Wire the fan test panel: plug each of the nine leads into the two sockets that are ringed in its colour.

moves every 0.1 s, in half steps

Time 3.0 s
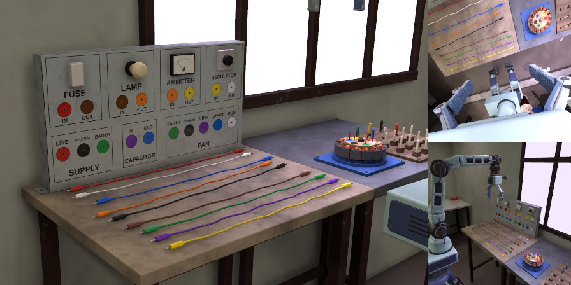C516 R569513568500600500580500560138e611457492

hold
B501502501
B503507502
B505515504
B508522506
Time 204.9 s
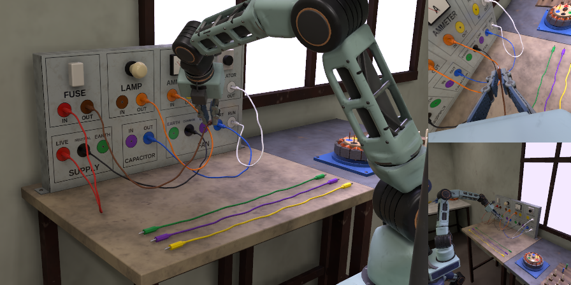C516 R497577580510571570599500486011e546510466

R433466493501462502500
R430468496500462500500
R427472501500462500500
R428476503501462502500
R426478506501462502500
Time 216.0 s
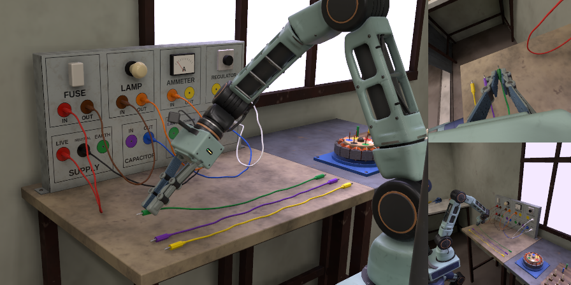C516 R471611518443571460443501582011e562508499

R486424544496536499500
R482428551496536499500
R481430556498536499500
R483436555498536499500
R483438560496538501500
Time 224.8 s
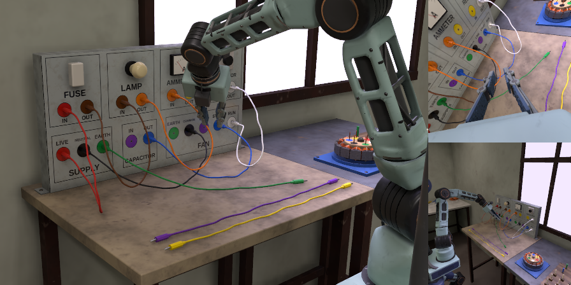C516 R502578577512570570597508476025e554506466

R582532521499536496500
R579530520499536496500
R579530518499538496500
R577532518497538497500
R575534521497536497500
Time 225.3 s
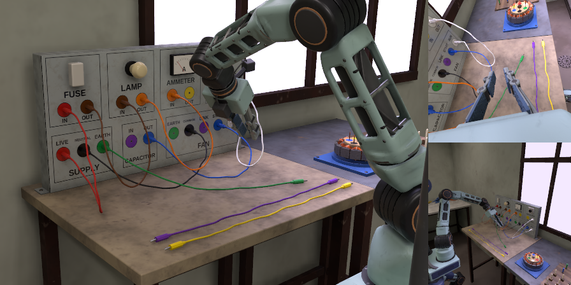C516 R524587582536571561583505445025e545510468

R575536521497536497500
R575538519497538497500
R573540520498536499500
R572542522499536498500
R569546521498536499500
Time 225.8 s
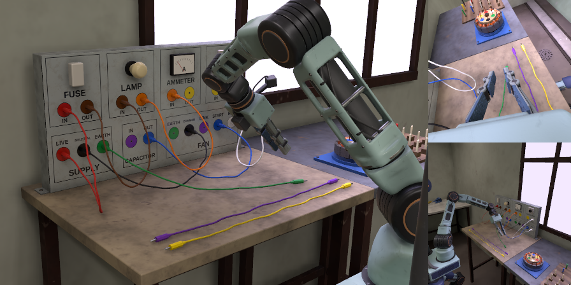C516 R544598588556571543559502419025e533518478

R563550521498536499500
R549546516498528499500
R533540513498520499500
R519526507
R509512503
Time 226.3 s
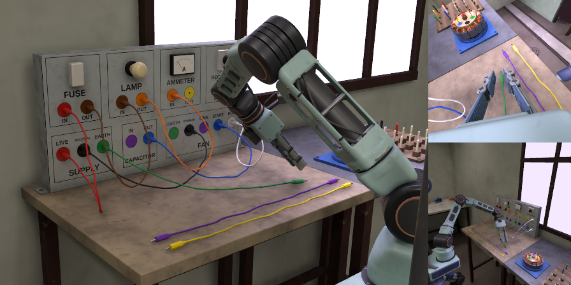C516 R554608591564571529542499409025e526527490

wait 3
R500500500
hold
hold
R501512502
R499524502502502499500
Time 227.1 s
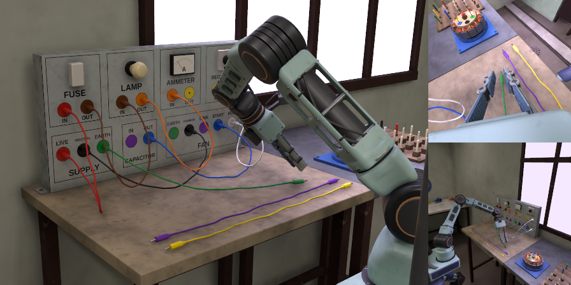C516 R555609591564571530543500410025e526527490

R499536502
R497542503
R499536502
R500526500
R500516500
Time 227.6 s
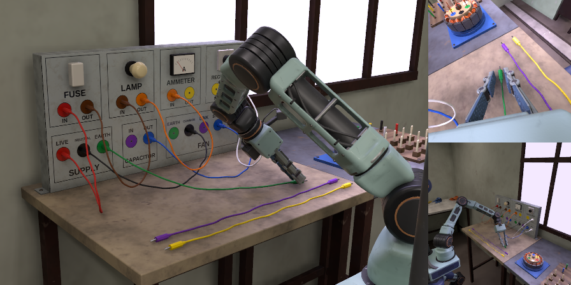C516 R554619592564570530542500409025e522532492

R500508500
R500504500
hold
hold
R500504500500500500475
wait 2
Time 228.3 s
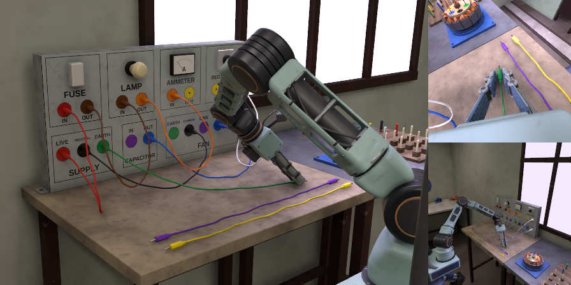C516 R554619592565570530542500409012e522532492

hold
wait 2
R498502501
hold
hold
R498496501
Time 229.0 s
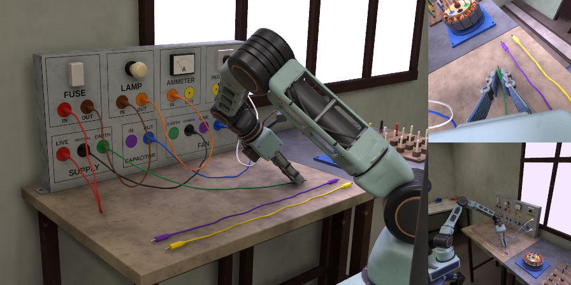C516 R554619592565570530542500409011e522532492

R498488501500498500500
R498472501501492502500
R494456502502486501500
R484442503505478503500
R475436506505470503500
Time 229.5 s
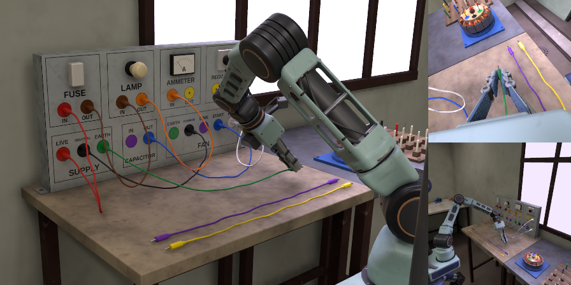C516 R552611592560571538551503414011e526525487

R467436508505466503500
R459440510506464505500
R454442512506464505500
R452444513506466505500
R448448514506466505500
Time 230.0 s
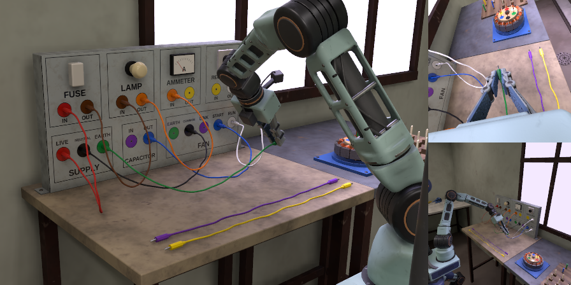C516 R540593595539570560578509438011e539513477

R444452515506464506500
R442456516504464507500
R442462516504464507500
R438466517504464507500
R434470516504464507500
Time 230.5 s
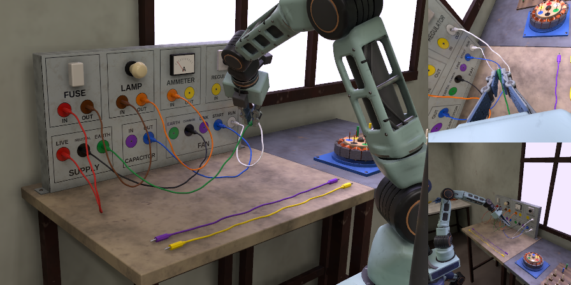C516 R524582600512569571593516468011e552507475

R434476516502464508500
R434480516500464508500
R438486517500464508500
R446492514502464508500
R459498510500464508500
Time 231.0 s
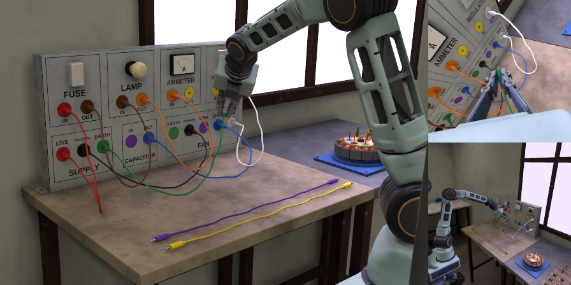C516 R507578604484568571597522501011e560504480

R471500509500464508500
R480502508499464509500
R485504505498464507500
R489504505498464507500
R489504505498464507500
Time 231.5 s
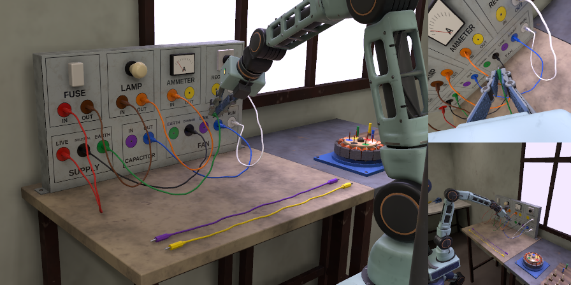C516 R503579606457567561590529531011e571503489

R490504507498464507500
R488506508498462507500
R486508508496462507500
R482510510496464507500
R466528519497474505500
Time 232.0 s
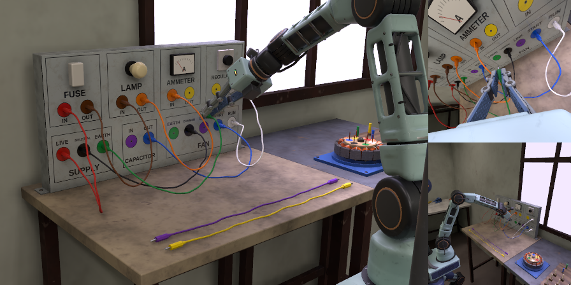C516 R499581609436565541574536558011e576506502

R450548528501486502500
R437562534501494502500
R437562534
R450550528
R466534519
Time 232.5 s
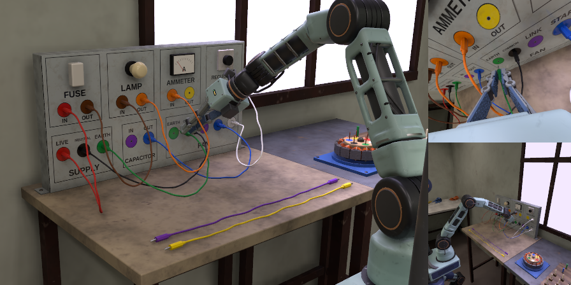C516 R484596617434565538570537561011e569515518

R481518512
R489512505
R497504503
hold
R500500500
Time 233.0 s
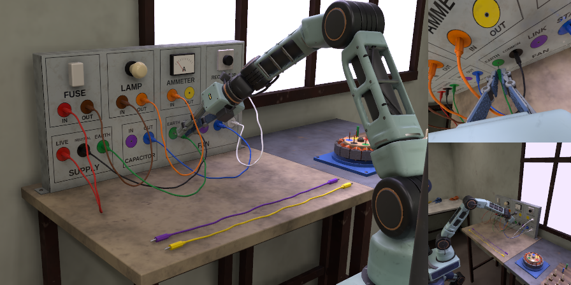C516 R482598618434565538571536561011e567518521

hold
hold
hold
hold
hold
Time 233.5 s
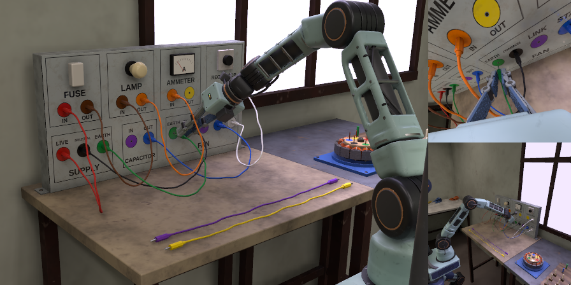C516 R482598618434565538571536561011e567518521

hold
hold
hold
hold
hold
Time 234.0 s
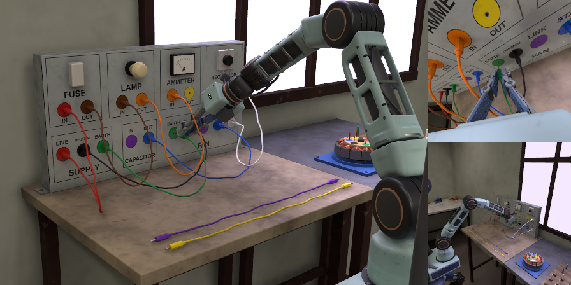C516 R482598618434565538571536561011e567518521

hold
hold
hold
hold
R499500504500498500500
